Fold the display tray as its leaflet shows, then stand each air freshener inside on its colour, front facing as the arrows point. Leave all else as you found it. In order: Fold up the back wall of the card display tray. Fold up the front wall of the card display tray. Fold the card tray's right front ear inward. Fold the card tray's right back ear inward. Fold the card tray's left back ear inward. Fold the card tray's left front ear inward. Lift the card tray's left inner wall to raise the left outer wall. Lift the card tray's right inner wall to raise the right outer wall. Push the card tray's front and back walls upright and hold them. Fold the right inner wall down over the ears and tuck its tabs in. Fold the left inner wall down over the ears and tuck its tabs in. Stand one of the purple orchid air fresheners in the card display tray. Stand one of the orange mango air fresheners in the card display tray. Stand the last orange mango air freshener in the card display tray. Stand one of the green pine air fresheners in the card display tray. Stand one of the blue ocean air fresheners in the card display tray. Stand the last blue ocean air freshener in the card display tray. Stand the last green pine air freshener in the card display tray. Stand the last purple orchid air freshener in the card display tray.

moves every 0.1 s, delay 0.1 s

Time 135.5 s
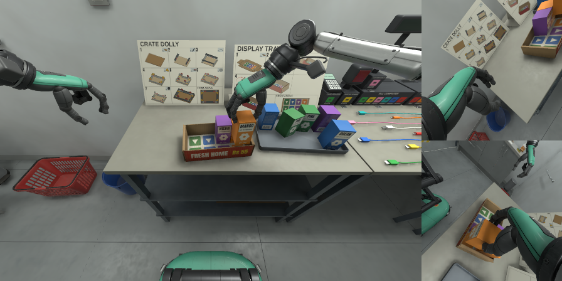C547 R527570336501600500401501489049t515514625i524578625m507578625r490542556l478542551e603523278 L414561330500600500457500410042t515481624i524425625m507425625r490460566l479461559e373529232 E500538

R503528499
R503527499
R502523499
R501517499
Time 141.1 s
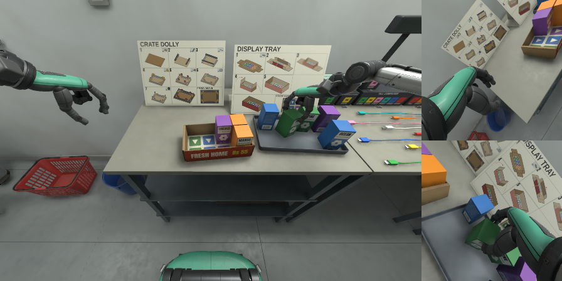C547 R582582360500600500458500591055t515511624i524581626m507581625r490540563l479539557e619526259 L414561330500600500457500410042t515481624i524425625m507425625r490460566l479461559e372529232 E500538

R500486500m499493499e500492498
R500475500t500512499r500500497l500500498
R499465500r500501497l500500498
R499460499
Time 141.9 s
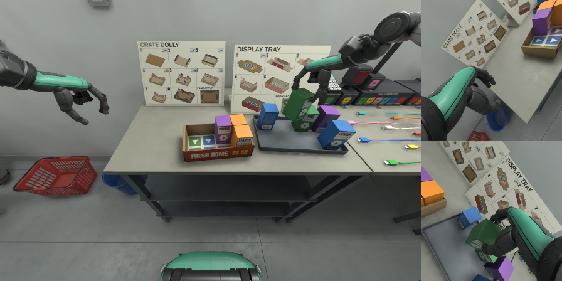C547 R582557360500600501458500591055t515511624i524581625m506581625r490541557l478541552e618519259 L414561330500600500457500410042t515481624i524425625m507425625r490460566l479461559e372529232 E500538

hold
R500499500
Rr499501499l500501499
R496499499500501500500
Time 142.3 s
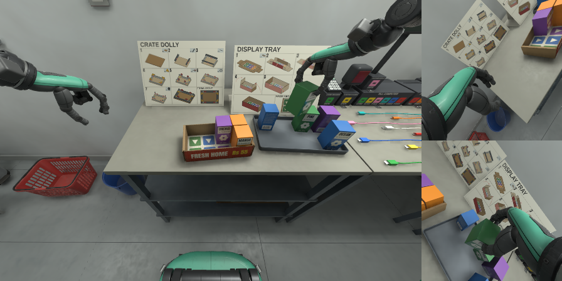C547 R582554360500600500458500591055t515511624i524581625m506581625r490542556l478542551e618518259 L414561330500600500457500410042t515481624i524425625m507425625r490460566l479461559e372529232 E500538

R479498496500502500500e498494500
R459497494500504500500e495490504
R447496493500505500500e491487509
R445496492500505500500
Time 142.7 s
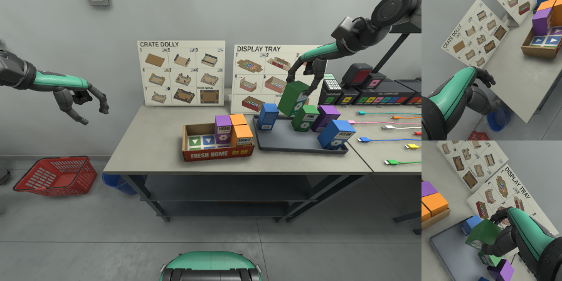C547 R568553358500600500462500593055t515511624i524581625m506581625r490542556l478542551e616515261 L414561330500600500457500410042t515481624i524425625m507425625r490460566l479461559e372529232 E500538

R447496492500505500500
R447496492500505500500
R447496492500505500500
R447497492500505500500e478486519
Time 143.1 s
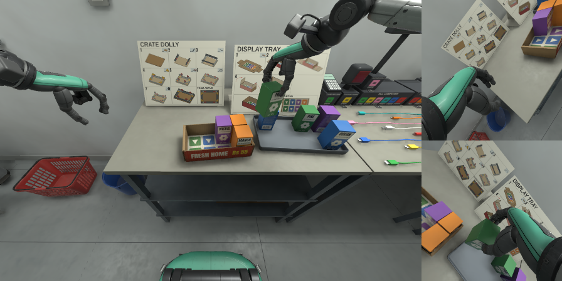C547 R545552355500600500469500595055t515511624i524581625m506581625r490542556l478542551e609510268 L414561330500600500457500410042t515481624i524425625m507425625r490460566l479461559e372529232 E500538

R447499492500505500500e475484519
R447500492500505500500e471484520
R447501492500505501500e469486520
R447501493500505501500
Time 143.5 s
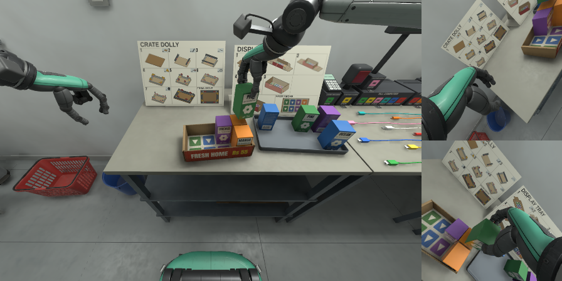C547 R524552352500600500476500597055t515511624i524581625m506581625r490542556l478542551e598504276 L414561330500600500457500410042t515481624i524425625m507425625r490460566l479461559e373529233 E500538

R447501492500505500500
R447503492500505500500
R447503492500505500500e458491516
R448503493500505500500e454491514
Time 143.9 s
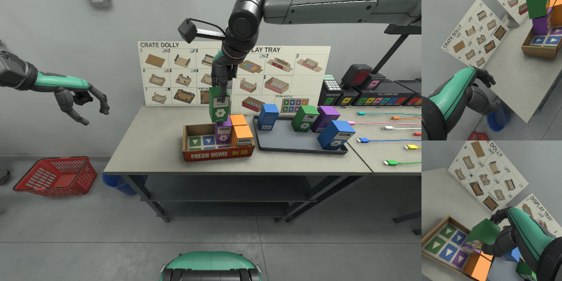C547 R501554349500600500483500599055t515511624i524581625m506581625r490542556l478542551e582501284 L414561330500600500457500410042t515481624i524425625m507425625r490460566l479461559e372529233 E500538

R453502493501505500500e458494511
R461502494501504501500e465499509
R474501496e476499505
R485501497500501500500
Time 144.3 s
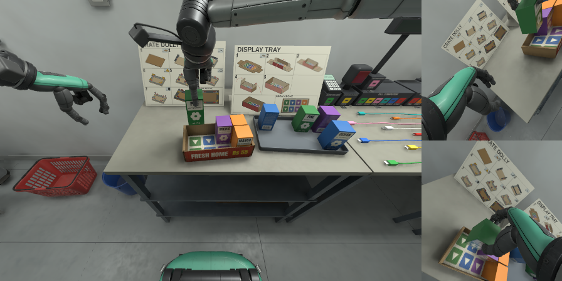C547 R485555346500600500488500599055t515511624i524581625m506581625r490542556l478542551e567499287 L414561330500600500457500410042t515481624i524425625m507425625r490460566l479461559e373529233 E500538

R494499499
hold
hold
hold
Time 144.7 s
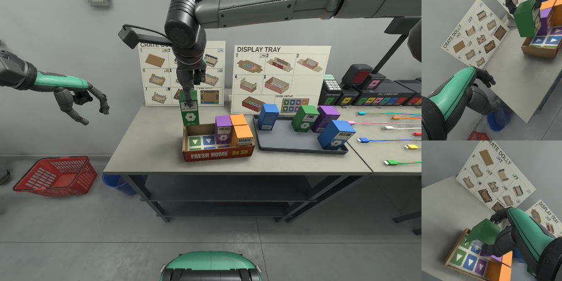C547 R483555346500600500489500599055t515511624i524581625m506581625r490542556l478542551e565499288 L414561330500600500457500410042t515481624i524425625m507425625r490460566l479461559e372529233 E500538

hold
hold
hold
R501499500
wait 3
R502503499500501500500
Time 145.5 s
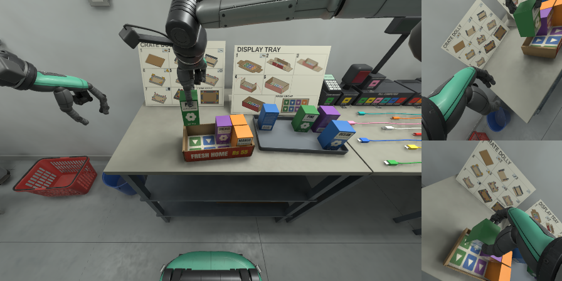C547 R484555346500600500489500599055t515511624i524581625m506581625r490542556l478542551e565499288 L414561330500600500457500410042t515481624i524425625m507425625r490460566l479461559e372529232 E500538

R504508498500502500500
R504513498
R502516499
R500520500
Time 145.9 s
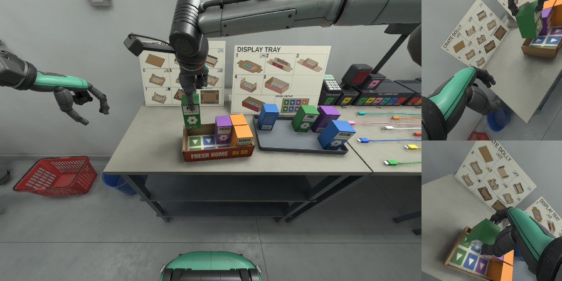C547 R485560346500600500491500600055t515511624i524581625m506581625r490542556l478542551e566501288 L414561330500600500457500410042t515481624i524425625m507425625r490460566l479461559e372529233 E500538

R500523500
R500524499e499507503
R500523499e497506503
R499525500e497509504
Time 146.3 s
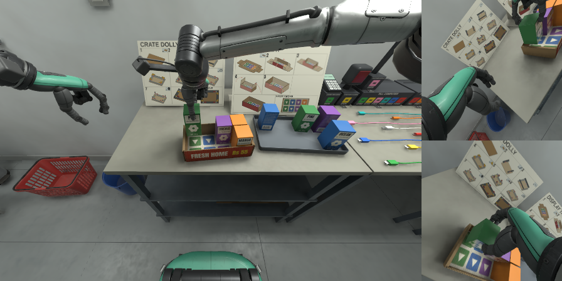C547 R485569345500600500490500600055t515511624i524581625m506581625r490542556l478542551e566504290 L414561330500600500457500410042t515481624i524425625m507425625r490460566l479461559e372529232 E500538

R498527502e495511505
R498527502
R498523501
R499516501
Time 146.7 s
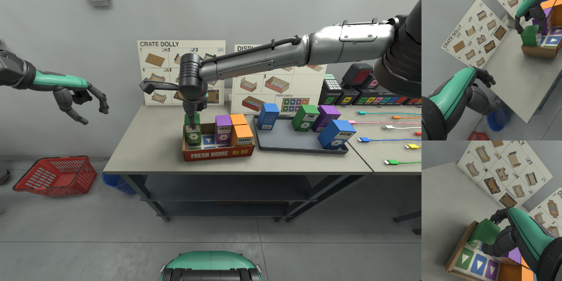C547 R484580346500600500490500600055t515511624i524581625m506581625r490542556l478542551e564508292 L414561330500600500457500410042t515481624i524425625m507425625r490460566l479461559e373529232 E500538

R499511500t499509499i499495500m501495499
R500505500t500503500i500498500m500498500
R500502499t500499500i500501500m500501500
Ri500502500m499502500
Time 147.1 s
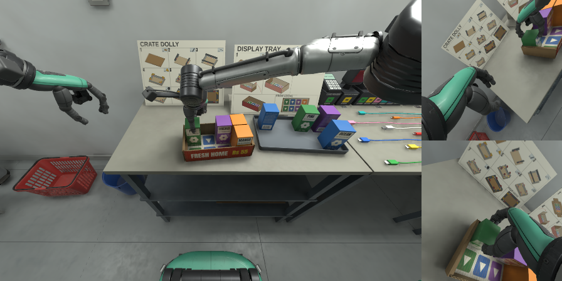C547 R484583347500600501491499600057t515510624i524581625m506582625r490542556l478542551e563510292 L414561330500600500457500410042t515481624i524425625m507425625r490460566l479461559e372529233 E500538

Rt500499500i500502500m500502500
Rt500498500i500502500m500502500
Rt500495500i500505500m500505500r500499502l500499501
Rt501496500r501497503l501498504
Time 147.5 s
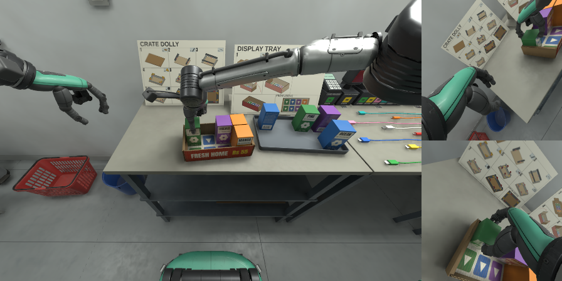C547 R484583346500600500490500600063t514507624i524585625m506585625r490542556l478542551e563510292 L414561330500600500457500410042t515481624i524425625m507425625r490460566l479461559e373529232 E500538

Rt501498500m500503500r500498506l500499503
Rl501498505
R500497500r500500503l500500503
R501481500r500500502l500500503
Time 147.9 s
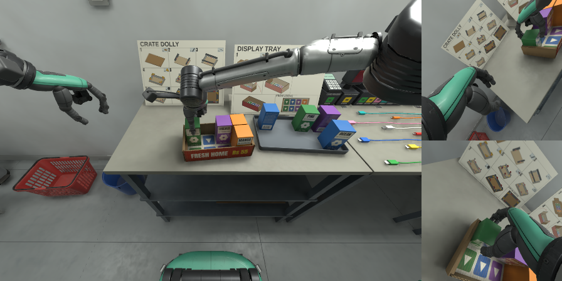C547 R484583346500600500490500600068t515505624i524588625m506588625r490540562l478540556e563510292 L414561330500600500457500410042t515481624i524425625m507425625r490460566l479461559e373529232 E500538

R504465500m500501500r500500502l500500502e508483493
R521463500499501500500r500500502e520481490
R540474499499502500500r500500502e537486487
R556486498r500500502l501500501e549493484
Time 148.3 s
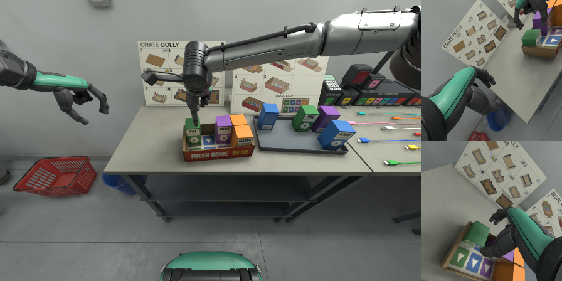C547 R492571346500600500492500600068t515505624i524588625m506588625r490540564l478540558e572504289 L414561330501600500457500410042t515481624i524425625m507425625r490460566l479461559e373529233 E500538

R563491499500503500500e552496480
R565495498500503500500e551500477
R564495498500503500500l500499501e549503474
R563495498499503500500e547506471
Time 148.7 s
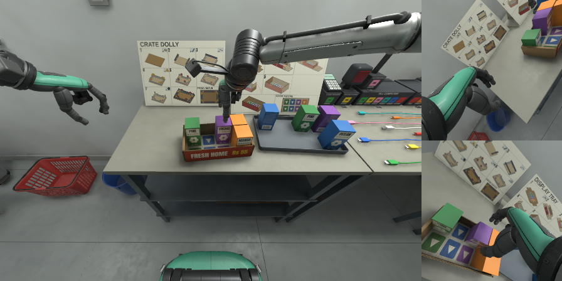C547 R518568346499600501496499600068t515505624i524588625m506589625r490540566l479540559e593504279 L414561330500600500457500410042t515481624i524425625m507425625r490460566l479461559e372529232 E500538

R564497498499503499500e544509469
R564498498499503499500e540512468
R564498498500503500500e537512465
R562501498
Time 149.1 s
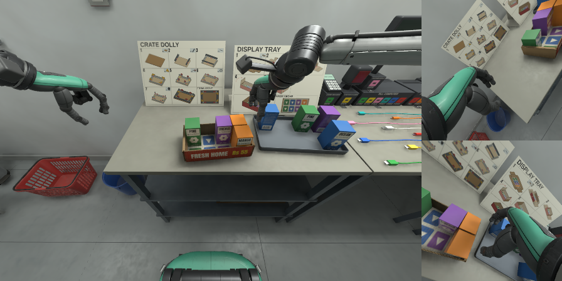C547 R544567345499600500500500600068t515505624i524588625m506589625r490540566l478539560e610508265 L414561330500600500457500410042t515481624i524425625m507425625r490460566l479461559e372529232 E500538

R560500498500502499500
R559502498500503499500
R558502499500503500500
R558503499499503500500
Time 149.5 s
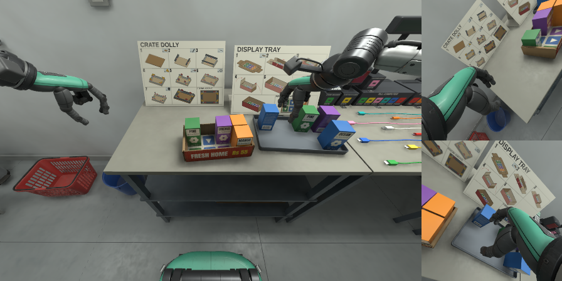C547 R569568344499600500503500600068t515505624i524588625m506589625r490540566l478539560e621517252 L414561330500600500457500410042t515481624i524425625m507425625r490460566l479461559e372529232 E500538

R558503499e513515473
R558504498500502499500e511514474
R558505498500503500500e509514477
R558505498500503500500
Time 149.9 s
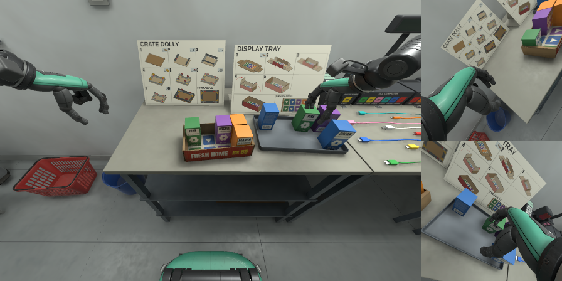C547 R593569344499600500507501600068t515505624i524588625m506589625r490540566l478539560e626523241 L414561330500600500457500410042t515481624i524425625m507425625r490460566l479461559e372529232 E500538

R557505499500503500500
R551505499
R542504499500502499500
R529502499
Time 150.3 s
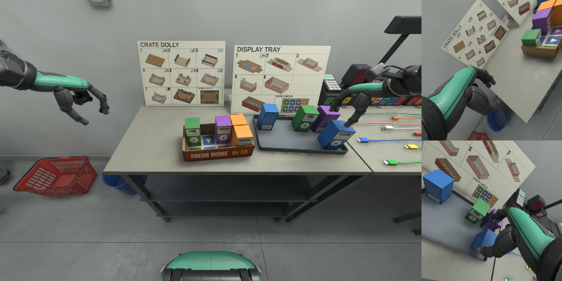C547 R614572343499600499510501600068t515505624i524588625m506589625r490540566l478539560e628527236 L414561330500600500457500410042t515481624i524425625m507425625r490460566l479461559e372529233 E500538

R517501499
hold
R502500500
hold
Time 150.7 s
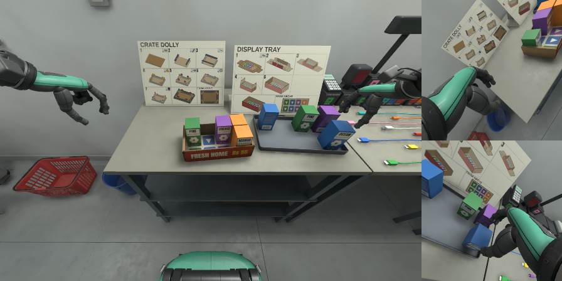C547 R619572343500600499510501599068t515505624i524588625m506589625r490540566l478539560e628528235 L414561330500600500457500410042t515481624i524425625m507425625r490460566l479461559e372529232 E500538

hold
hold
hold
R499499500
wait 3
R499508498501501500500
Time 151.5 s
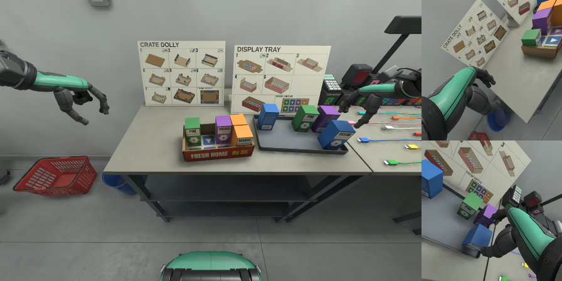C547 R619572343500600499510501599068t515505624i524588625m506589625r490540566l478539560e628528235 L414561330500600500457500410042t515481624i524425625m507425625r490460566l479461559e372529233 E500538

R498517497
R498520497
R499516498
R500514499
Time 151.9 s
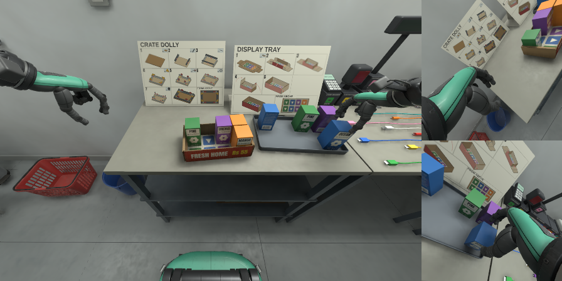C547 R618579342500600500511500599068t515505624i524588625m506589625r490540566l478539560e628529234 L414561330500600500457500410042t515481624i524425625m507425625r490460566l479461559e372529233 E500538

R500513500
R500508500500501500500
hold
hold
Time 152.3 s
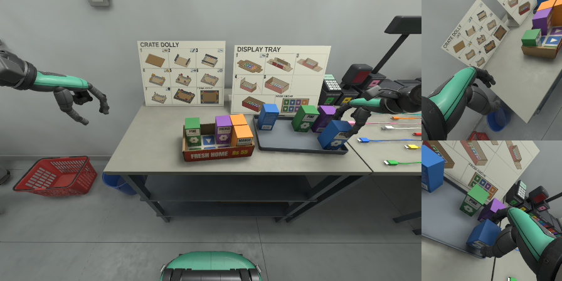C547 R618582342500600500512500599068t515505624i524588625m506589625r490540566l478539560e628530234 L414561330500600500457500410042t515481624i524425625m507425625r490460566l479461559e372529233 E500538

Rt500503500i500497500m500497500
Rt500505500i500495500m500495500
Ri500495500m500495500
Rt499505500i500495500m500495500
Rt499505500i500495500m500495500
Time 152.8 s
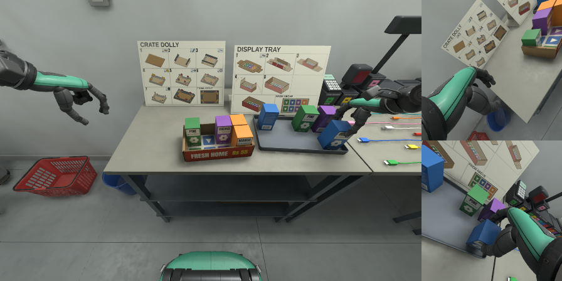C547 R618582342500600500512500599059t515510624i524583625m506583625r490540566l478539560e628530234 L414561330500600500457500410042t515481624i524425625m507425625r490460566l479461559e372529232 E500538

Rt500499500i500501500m500495500
Rt501504500i500499500m500499500
Rt501509500i500497500m500498499r500501498l501501498
Rt501514499i500494500m500496499r500500497
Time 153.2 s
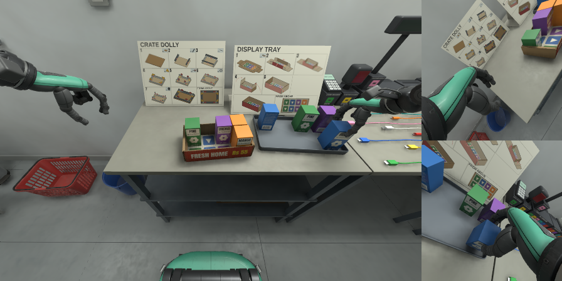C547 R618582342500600500512500599057t515510624i524582625m506582626r490540565l479539559e628530234 L414561330500600500457500410042t515481624i524425625m507425625r490460566l479461559e372529233 E500538

R500494500t500512499l501500497
R500487500t500512499i499493499m500493499r500500497l500500497
R500475500r500500497
R500466500r500500497l500500498
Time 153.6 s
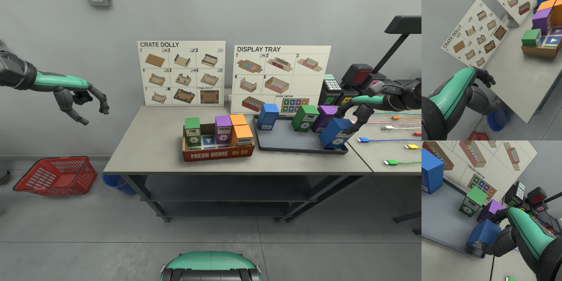C547 R618577342500600500512500599055t515512624i524581625m506582625r490540561l479540556e628529234 L414561330500600500457500410042t515481624i524425625m507425625r490460566l479461559e372529232 E500538

R500459500r500500497l501501498
R500458500
R500457500r500501497l500501498
R500460500
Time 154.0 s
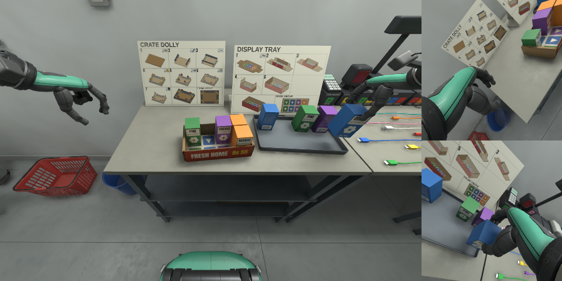C547 R618561342500600500512500599055t515512625i524581625m506582625r490540559l479541553e628527235 L414561330500600500457500410042t515481624i524425625m507425625r490460566l479461559e372529232 E500538

R500474499l500500498
hold
Rr500501499l500501499
hold
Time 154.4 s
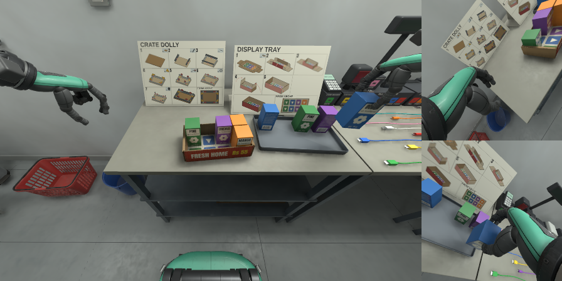C547 R618554342500600500512500599055t515512625i524581625m506582625r490541557l478541552e627525236 L414561330500600500457500410042t515481624i524425625m507425625r490460566l479461559e372529233 E500538

hold
R500499500r499502499l500500499
R487498501500499500500
R465497502500498500500
R446497503500497500500
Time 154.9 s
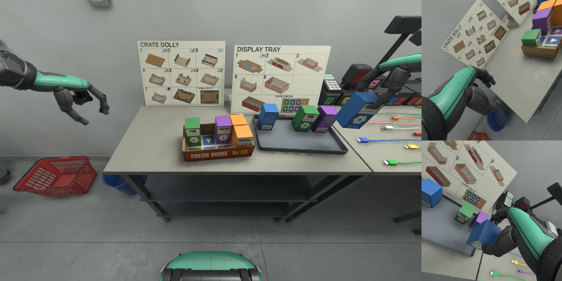C547 R615554343500600500511500599055t515512625i524581625m506582625r490543556l478542551e627525237 L414561330500600500457500410042t515481624i524425625m507425625r490460566l479461559e372529233 E500538

R440496503500497500500e494486514
R440496503500497500500
R441495503500497500500
R441497502500497501500
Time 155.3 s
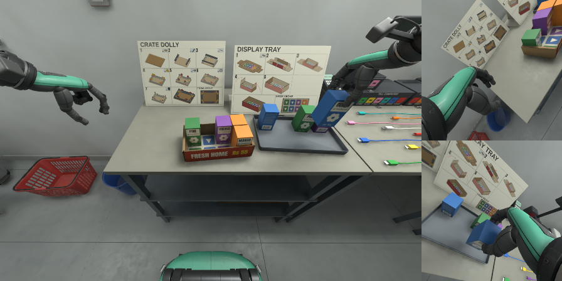C547 R591553344500600500507500600055t515512625i524581625m506582625r490543556l478542551e625519245 L414561330500600500457500410042t515481624i524425625m507425625r490460566l479461559e373529233 E500538

R441497503500497501500e487482524
R441498503500496500500e484480526
R441498503500496500500e480480529
R441498503500497500500e479483529
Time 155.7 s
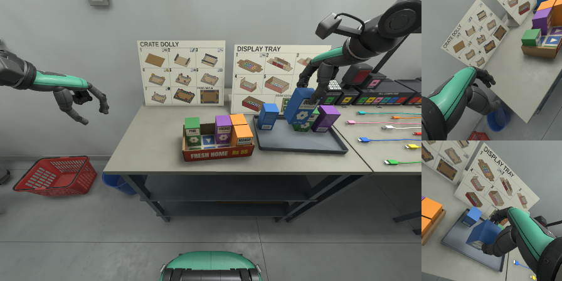C547 R566551345500600500502500600055t515512625i524581625m506582625r490543556l478542551e618511255 L414561330500600500457500410042t515481624i524425625m507425625r490460566l479461559e372529232 E500538

R441499502500497500500e475483530
R441500503500497501500e472484530
R442501503500497501500e469484529
R442501503500497500500e466486529
